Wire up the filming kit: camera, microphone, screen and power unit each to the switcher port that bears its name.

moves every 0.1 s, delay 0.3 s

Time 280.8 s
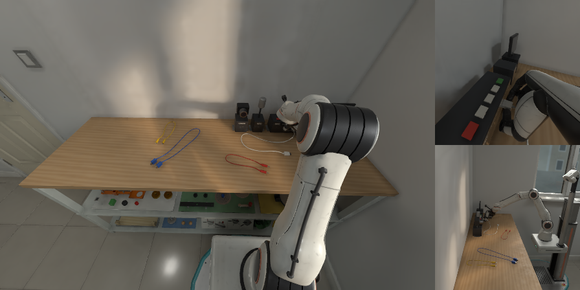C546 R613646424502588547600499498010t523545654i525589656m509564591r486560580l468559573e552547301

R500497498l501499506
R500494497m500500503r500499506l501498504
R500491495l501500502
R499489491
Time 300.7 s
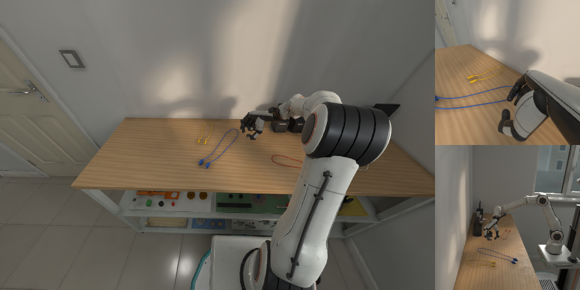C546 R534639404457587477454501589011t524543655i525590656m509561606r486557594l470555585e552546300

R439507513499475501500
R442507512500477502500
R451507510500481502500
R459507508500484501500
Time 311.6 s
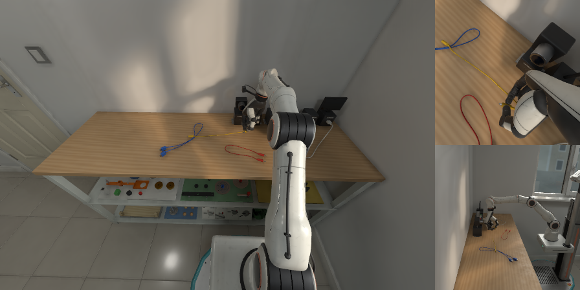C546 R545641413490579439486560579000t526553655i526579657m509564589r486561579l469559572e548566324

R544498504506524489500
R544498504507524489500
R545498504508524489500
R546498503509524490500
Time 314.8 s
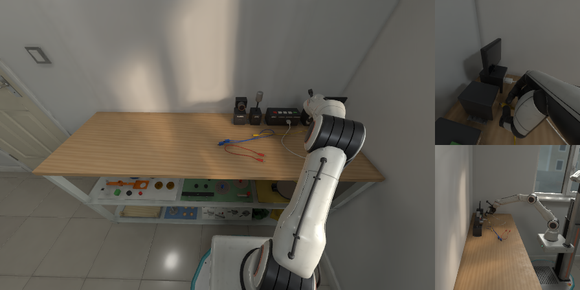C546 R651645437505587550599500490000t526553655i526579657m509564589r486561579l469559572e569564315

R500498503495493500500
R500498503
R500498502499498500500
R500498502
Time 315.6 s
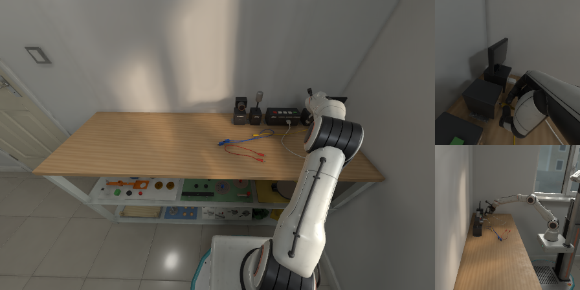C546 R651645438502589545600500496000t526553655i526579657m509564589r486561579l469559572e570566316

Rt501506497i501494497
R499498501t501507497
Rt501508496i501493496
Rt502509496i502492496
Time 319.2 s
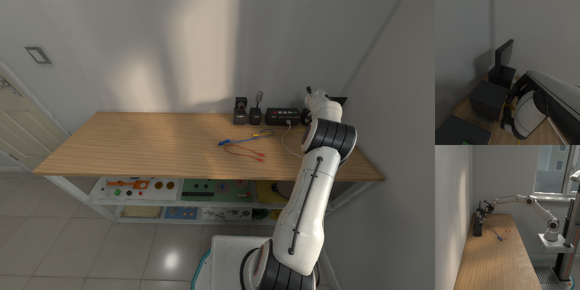C546 R651645442501590545600500498003t522549655i526583657m509563590r485560580l469559573e571570319

Ri500500499m500500503r500500503l501500502
Rt501502499m500500503r500499505l501500503
Rt501505498i501494498m500500499r500500502l501500501
Rt501509497i501491497m500500496r500501497l501501497
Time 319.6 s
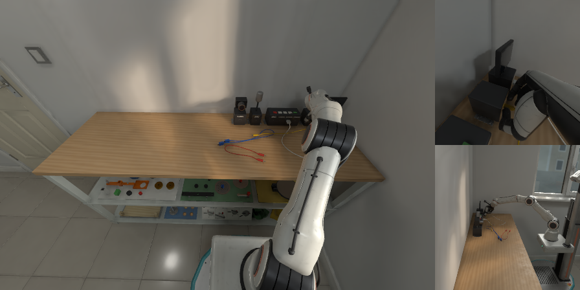C546 R651645442501590545600500498008t524547655i524591656m509562602r485558589l469556581e571570319

R499497498t501506498m500500497r500500497l501500497
R499494497t500499500i500499500m500500501r500499500l501500500
R500490495t499493501i499505502m500500503r500500503l500500502
R500488491t499491502i499506503m500500503r500500503l500500503
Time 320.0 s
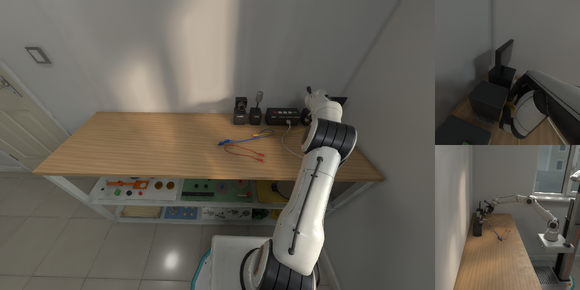C546 R651645442501590544600500498001t525551653i525586654m509562601r486558591l470556582e571570319

R497488484500498500500m500500503r500500503
R493487476500495500500t500497501m500500503l500499502
R483489475500489500500
R468493480501481501500
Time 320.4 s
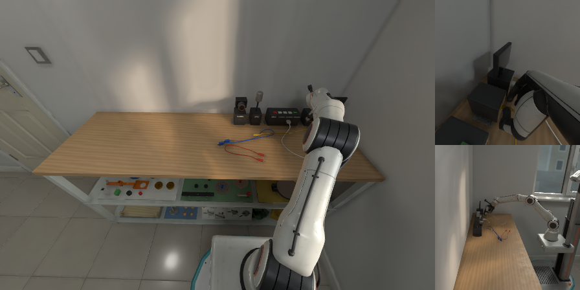C546 R651642440501590545600500498006t524547654i525588656m509562603r486558592l470556583e570567317

R460498487501477501500l501500500
R462499492501478501500
R467499495500481501500
R472499496500484502500
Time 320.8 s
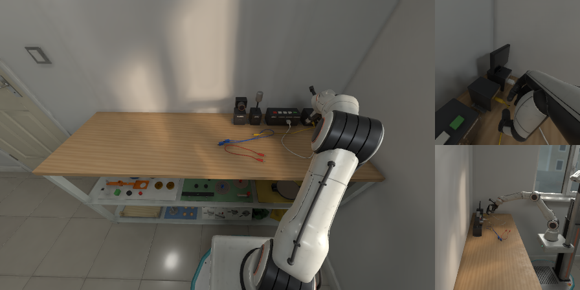C546 R643638432493589545599500515010t524544655i525590657m509561605r486557594l469555585e566555306

R475499497501485502500
R476499497501486502500
R476499497501487502500
R476499498501486501500
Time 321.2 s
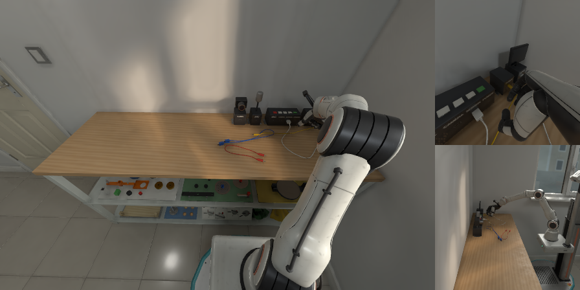C546 R628638429481589541591500542010t524544655i525590657m509561605r486557594l470555585e563549299

R475499498501485501500
R473499497501484502500
R469498497501482502500
R464498497500480502500
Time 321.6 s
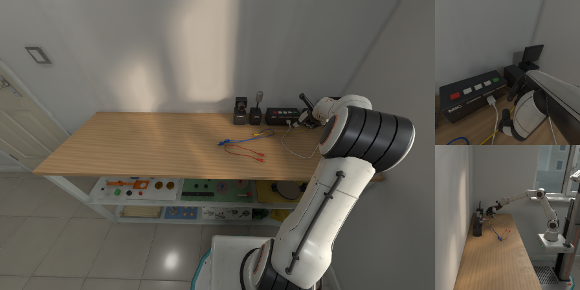C546 R617638428472589537580500560010t524544655i525590657m509561605r486557594l470555585e562547297

R459499497500477502500
R453500497501474503500
R450503496501472503500
R447505496501471503500
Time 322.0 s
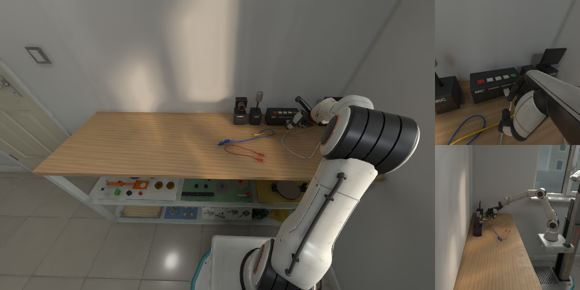C546 R603638426463588529562501578010t524544655i525590657m509561605r486557594l470555585e561546295

R450507497500472503500
R454510498500474504500
R464514498500479503500
R476518498500485503500
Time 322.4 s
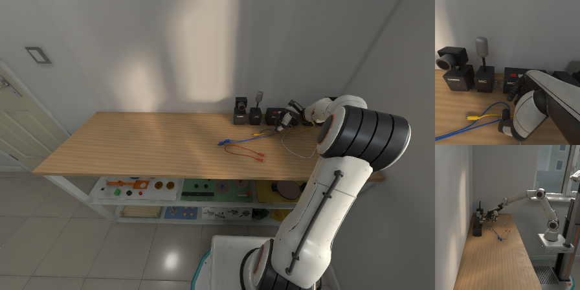C546 R582640424453587512527501596010t524544655i525590657m509561605r486557594l470555585e561548298

R487515499500491502500
R494509500500495502500
hold
hold
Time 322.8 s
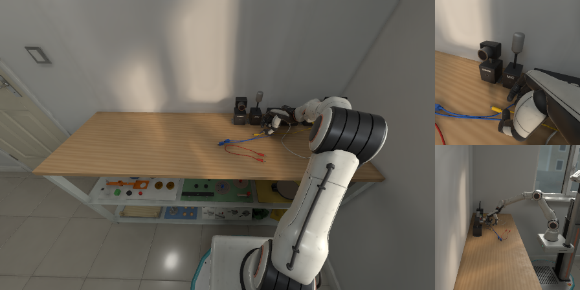C546 R566646422450586496496502600010t524544655i525590657m509561605r486557594l470555585e563553305

hold
R495501498500507500500
R491503498500513500500
R489503498500515499500
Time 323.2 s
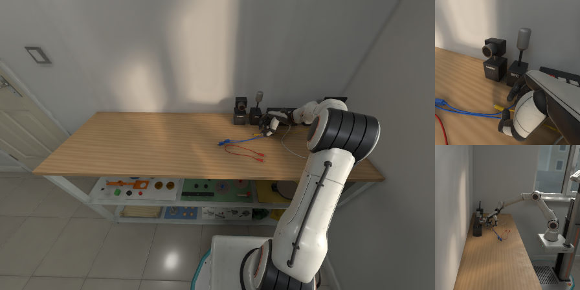C546 R565648422449586494491502600010t524544655i525590657m509561605r486557594l470555585e563555307

R489504498500515499500
R489504497500515499500
R489504497500515499500
R489503498500515499500
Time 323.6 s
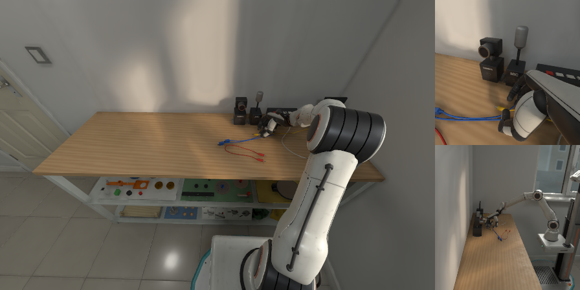C546 R562650422448586502507502600010t524544655i525590657m509561605r486557594l470555585e559550303

R489504498500514499500
R493508499500508499500
R499511499
R503509499500500500500
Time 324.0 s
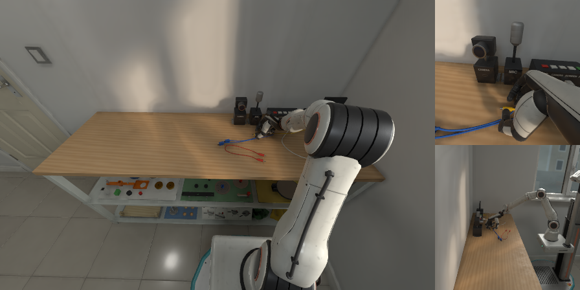C546 R557652422450586513529502596010t524544655i525590657m509561605r486557594l470555585e553545297

R507503499
R508501499
R507502498
R505503497
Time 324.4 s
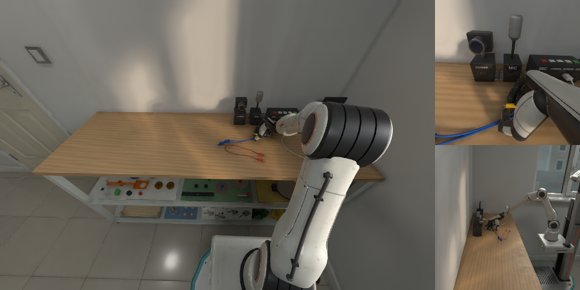C546 R556655422452586517536502593010t525543655i525590657m509561605r486557594l470555585e552545297

R503504496t498500500
R501504496t497500500
Ri499501501
R501504497t496499501
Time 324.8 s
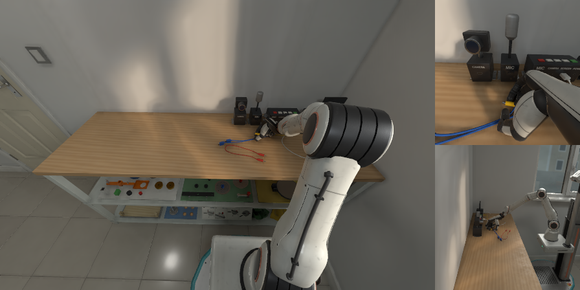C546 R559656422452586517536502593010t526544654i525589656m509561605r486557594l470555585e553545298

hold
Ri499501501
Rt497502501i500498501
Rt498504501i500496501
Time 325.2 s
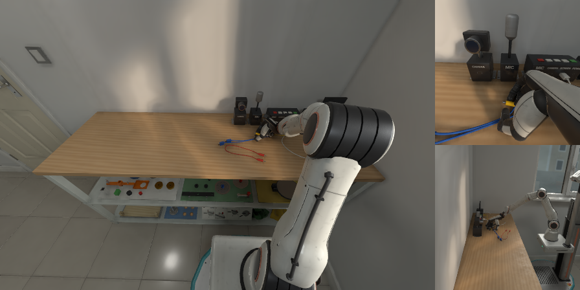C546 R559656422452586517536502593009t526545654i525589656m509561605r486557594l470555585e553545297

Rt498504500
Rt498499499i500495500
Rt498499499i501495500
Ri501495500
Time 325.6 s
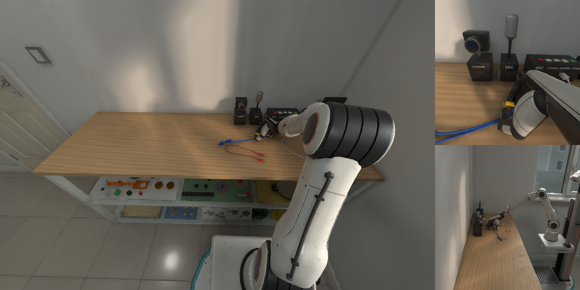C546 R559656422452586517536502593007t526546655i525587656m509561605r486557594l470555585e553545297

Ri500496501
Rt498499501i500496501
Ri500496501
Ri501495500
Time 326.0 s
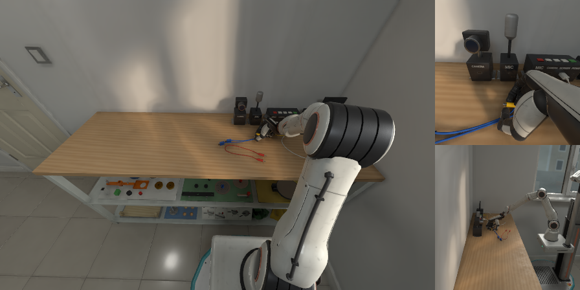C546 R559656422452586517536502593005t527545654i526582656m509561605r486557594l470555585e553545297

Ri501495500
Rt498504500i500498499
Rt498508498i500496497m500500497r500500497l500501497
Rt499512497i501493496m500499495r500500496l501500496
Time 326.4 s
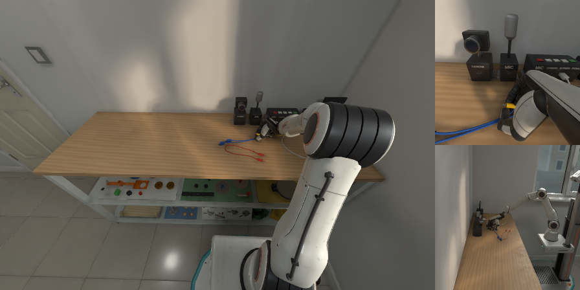C546 R559656422452586517536502593003t527545654i527577657m509561605r486557594l470555585e553545297

Rt499511496i502492496r500500496l501501496
R500500500t499509497m500500495r500500496l501501496
R500497500t498507498i500496498m500500495r500500496
R501492500r500501496l500501497
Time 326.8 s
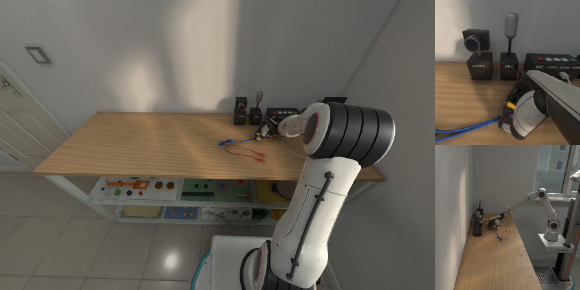C546 R559656421452586517536502593000t527552653i527572654m509561601r486557590l470556581e553545297

R501487500t499505499i500496499m500500496r500501496l500501497
R500485499t499502500i500498500m500500496r500501496l500501497
R500486499i500498500m500500496r500501496l500501497
R500490499m500501497l500501497
